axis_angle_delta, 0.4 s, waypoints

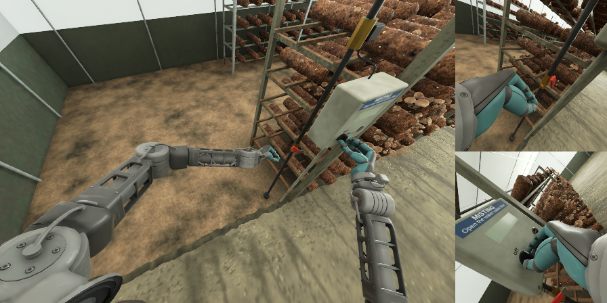R 774 -72 1055, 47 88 -1, 88 -47 0, 16, tips 15 30 125, 21 61 126, 4 62 125, -12 61 122. L 710 115 839, 37 -69 -62, -86 -51 6, 0, tips 14 -41 123, 21 -51 126, 4 -49 125, -12 -51 122. Base. Camera 218 46 1488, 46 37 -81, 62 -78 0

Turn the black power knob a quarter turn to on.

right position: -0.1 0.1 0.0; rotation: 0.61 -0.30 0.74 0.1; gripper: 0.9; thumb: -0.1 0.8 0.0; index: 0.0 0.0 0.0; middle: 0.0 0.1 0.0; ring: 0.0 -0.9 0.0
left position: -2.0 1.0 0.1; rotation: -0.34 0.44 -0.83 0.3; thumb: 0.0 -0.2 -0.1; index: 0.0 0.3 -0.1; middle: 0.0 0.0 0.0; ring: 0.0 0.0 0.0
base: 0.0 0.0 0.0
